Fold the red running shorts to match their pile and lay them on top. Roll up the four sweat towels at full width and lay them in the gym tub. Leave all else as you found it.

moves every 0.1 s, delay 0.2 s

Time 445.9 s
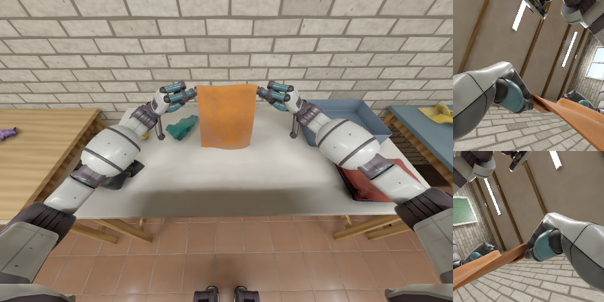C552 R526579381405487528493421440000t517551654i525567656m509555582e630606288 L469579380592484536490579560000t518455655i525436655m509445583e377617278 E500552

R500501502533500494500 L500501502533501506500
R500500501532499494500e493486520 L500500502533500506500
R500500501532499494500 L500500502532500506500
R500500502532499494500 L500500502532501506500
R500499502533499494500 L500499502532501506500
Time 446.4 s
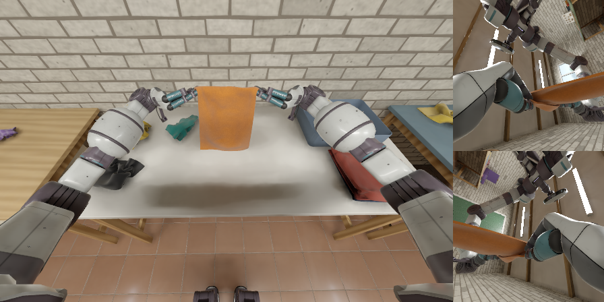C552 R526579381404480519489465407000t516551654i525567655m509555582e625602297 L469579380594476525485534593000t518455655i525436655m509445583e382613289 E500552

R500499502533500494500 L500499502532501506500
R500499501532500494500 L500499502532501506500
R500499501532499494500 L500498502532501506500
R500497501532499494500e508484503 L500497502532500507500
R500498502532500493500 L500498501532500507500
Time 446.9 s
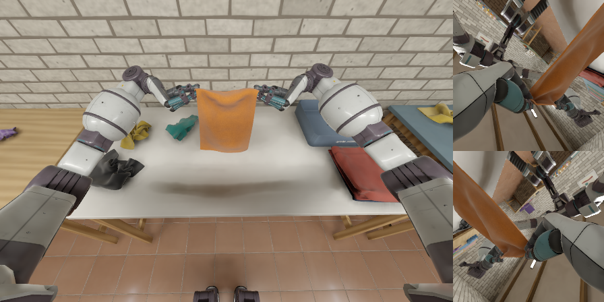C552 R526580382402480506489526404000t516551654i525566655m509555582e624595302 L469580380597476508485474595000t518455655i525436655m509445583e384605297 E500552

R500498501532500493500 L500498501532501506500
R501499500531500494500 L500499501532501506500
R501498501531499494500 L499497501532500506500
R500498501531499494500 L499497501531501506500
R499497500531499494500 L500497501531501506500
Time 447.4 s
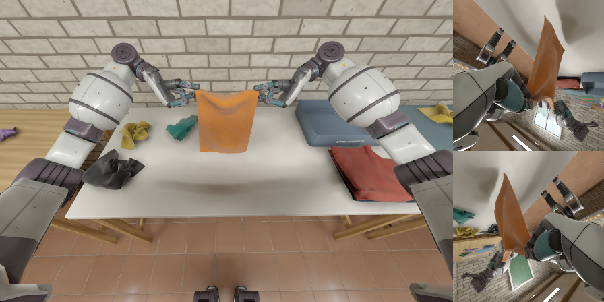C552 R526579382401489495495577437000t516551654i525566655m509555582e629589302 L470580381599487495493423563000t518455655i525436655m509445583e380599299 E500552

R500498500531499494500 L500498500531501506500
R501497500531499494500 L500497499531501505500
R500498499531499495500 L500497499530501505500
R500498499530499495500 L500498500530501505500
R500498499530499495500 L501498499530501505500
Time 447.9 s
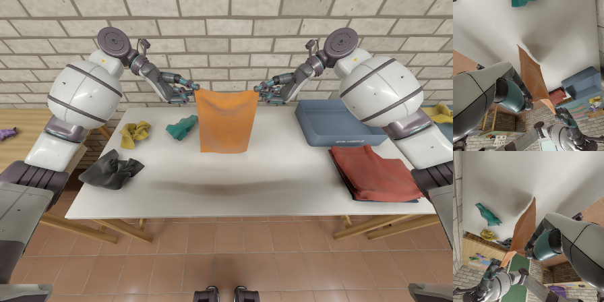C552 R526579382401504489505599491000t516551654i525566655m509555582e635587298 L469579381599504489505401509000t518455655i525436655m509445583e374597294 E500552

R500498500529499495500 L500498499529501505500
R499498499529499495500 L500498499529502505500
R499499499529498495500 L500498499529502505500
R499499499529498495500 L501498498528502505500
R500499499527498494500 L501498498527502506500
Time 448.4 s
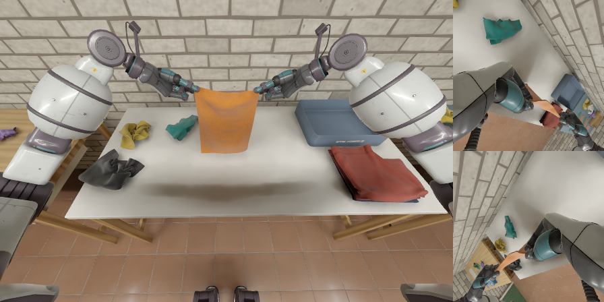C552 R526578382402519492513588546000t516551654i525566655m509555582e642587289 L469578381597521492515412455000t518455655i525436655m509445583e367598286 E500552

R499498498524498494500 L501499498524503506500
R500499499515499496500 L501499499515502504500
L500500500
hold
L500502501500499499500
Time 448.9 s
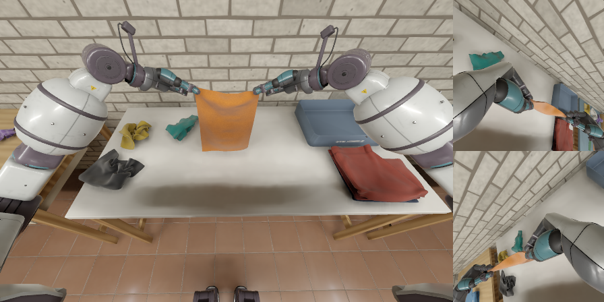C552 R526578382405531498517557580000t516551654i525566655m509555582e647589282 L469578381594535499521443421000t519455655i525436655m509445583e363600279 E500552

R499500500
hold
hold
hold
hold
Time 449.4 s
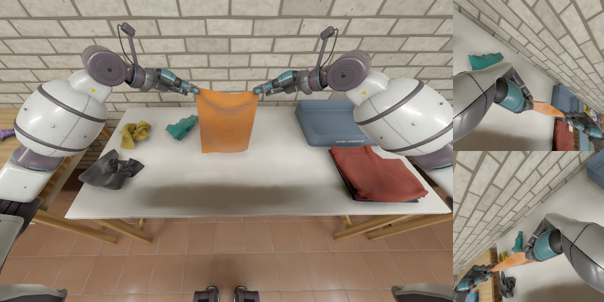C552 R526578382405530499517557580000t516551654i525566655m509555582e647589281 L470578381594534500521443420000t519455655i525436655m509445583e363601278 E500552

hold
hold
hold
hold
hold
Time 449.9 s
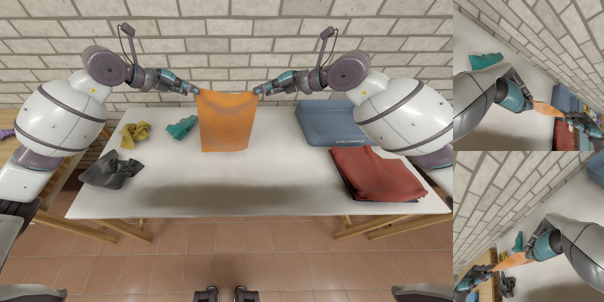C552 R526578382405530499517557580000t516551654i525566655m509555582e647589281 L470578381594534500521443420000t519455655i525436655m509445583e363601278 E500552

hold
hold
hold
hold
hold
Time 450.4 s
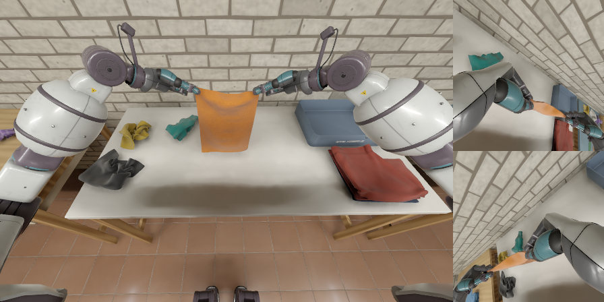C552 R526578382405530499517557580000t516551654i525566655m509555582e647589281 L470578381594534500521443421000t519455655i525436655m509445583e363601278 E500552

hold
R500500500493501501500 L500500500492499499500i501508498
R500500500486502502500t506509497i502491497 L500500500485498498500i501509497
R500500501482503502500m500501499 L500500501481497498500t503487497m500500499
R501502502479503502500 L500501502479497498500
R501501501477503503500 L499500502477497498500
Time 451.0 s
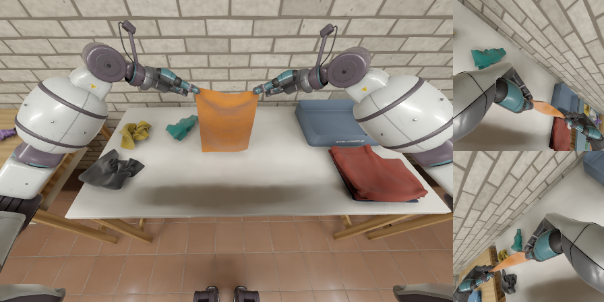C552 R526578382404529497517565574000t516551654i525566655m509555582e646588284 L470578381595532498521434427000t518454654i525435655m509445583e364600281 E500552

R500501501476503503500 L499501501476497497500i502510497m500500499
R500501501476503503500 L500501500475497497500
R500500501475503503500m500500499 L500502501475497497500
R500501500474503503500 L500501501474497497500
R500501500473503503500 L500501501473497497500
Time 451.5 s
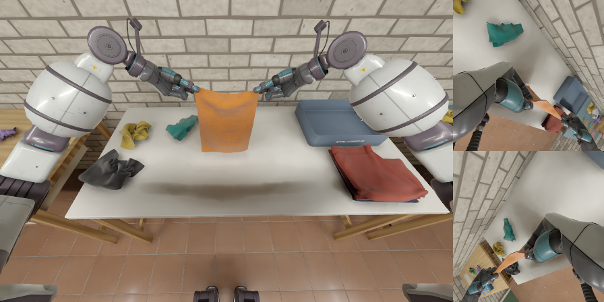C552 R526578382402520493517592534000t517550654i526565655m509556581e640586293 L469578381597522492519407468000t518454655i525435655m509445581e369595291 E500552

R501502501472503503500 L500502500473497497500e513499515
R500501501472503504500e489496515 L500501500472496497500
R500502500472503504500 L500502500472496496500
R500500500472503504500 L499500500472497496500
R500503499471504504500 L500503499471497496500
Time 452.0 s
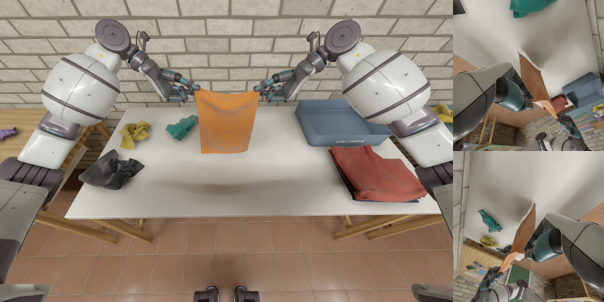C552 R526579382401511491512598488000t517550654i526565655m509556581e635584299 L470579381599511491512402514000t518454655i526435655m509445581e373594296 E500552

R500502500471504504500 L500502500471496496500e501493506
R500501500471503504500 L501502499471496496500
R500501499471503504500 L499500499472496496500
R500501499472503504500 L500502499472497496500
R500501499472504504500 L500501499472497496500
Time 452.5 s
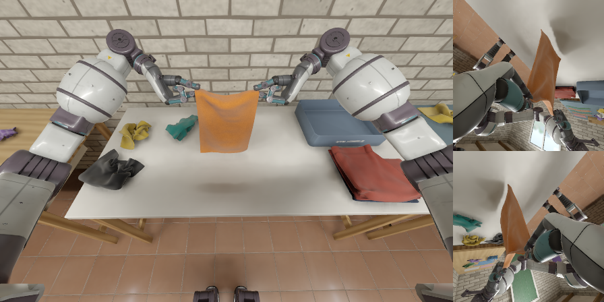C552 R526579382400501496504578438000t517550654i526565655m509556580e629586304 L469579381600498497501422563000t518454655i526435655m509445581e376593300 E500552

R500501499472504504500 L500501498472496496500
R500502498473503505500 L500501498473496496500
R499501498473503505500 L500501498473496495500
R499501499473504504500 L500500498473496495500
R500500499474504504500 L500501499474496495500
